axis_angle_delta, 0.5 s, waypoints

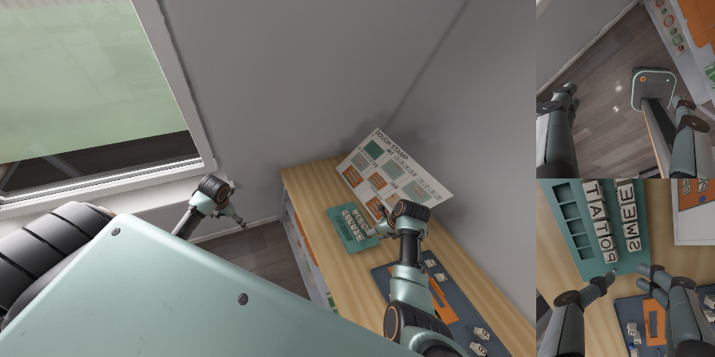R 518 -289 95, 2 -1 -100, 52 -86 2, 28, tips 0 -23 145, 12 22 147, -12 22 146. L 321 291 154, 0 0 -100, 0 -100 0, 126, tips 0 75 145, 12 -74 147, -12 -74 147. Base. Camera 120 29 844, 54 23 -81, 39 -92 0

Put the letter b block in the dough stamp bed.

right position: -9.7 -16.3 0.0; rotation: 0.02 0.02 -1.00 26.9; gripper: 2.8; thumb: 0.0 0.0 0.0; index: 0.0 0.0 0.0; middle: 0.0 0.0 0.0
left position: 0.0 -0.1 0.0
base: 0.0 0.0 0.0
